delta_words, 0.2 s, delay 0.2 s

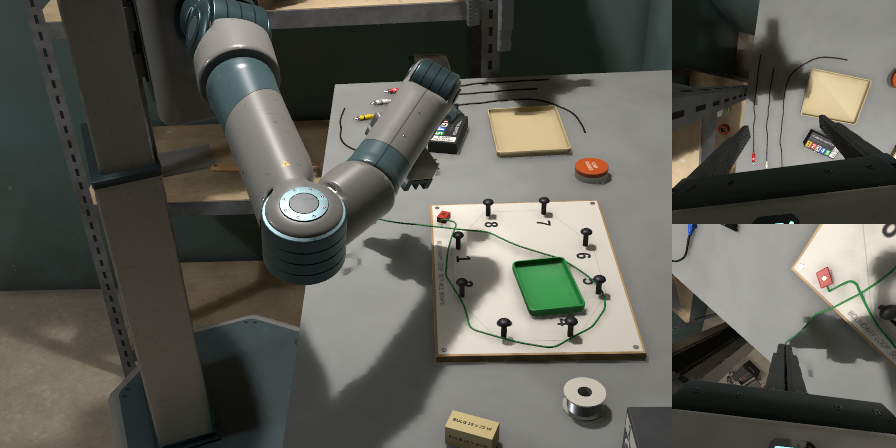R -10 830 1261, -39 91 16, 41 32 -85, 1. L 241 724 1719, 0 100 0, 30 0 -95, 128. Camera 867, -4 56 83, 100 8 0

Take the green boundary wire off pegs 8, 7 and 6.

R left 1 down 25 near 1 tipaway 0 close 1 L right 0
